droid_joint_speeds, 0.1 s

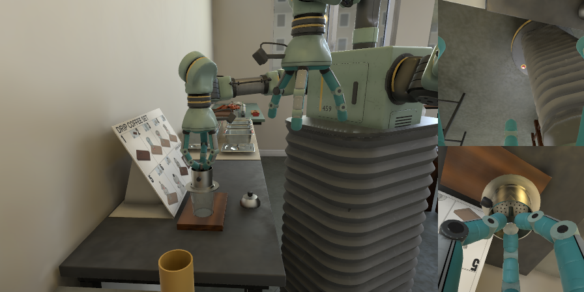R joints 84 20 -75 92 -142 129 147, 516 -70 163, 0 1 -100, 54 84 1, 12, tips 0 -14 146, 12 7 146, -13 7 146. L joints 115 39 -87 119 -104 119 -38, 385 158 305, 0 0 -100, 18 -98 0, 142, tips 0 82 147, 71 -41 147, -71 -41 147. Torso joints 345. Base. Camera 765 571 386, -41 -88 -25, -90 43 -2

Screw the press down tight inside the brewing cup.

[-0.01, 0.01, 0.00, 0.02, 0.00, 0.00, 0.01, 1.00, 0.000, 0.000, 0.000, 0.000, 0.000, 0.000, 0.000, 0.000, 0.000, 0.00, 0.00, 0.00, 0.00, 0.00, 0.00, 0.00, 0.00, 0.000, 0.000, 0.000, 0.000, 0.000, 0.000, 0.000, 0.000, 0.000, 0.000, 0.000, 0.000, 0.00]
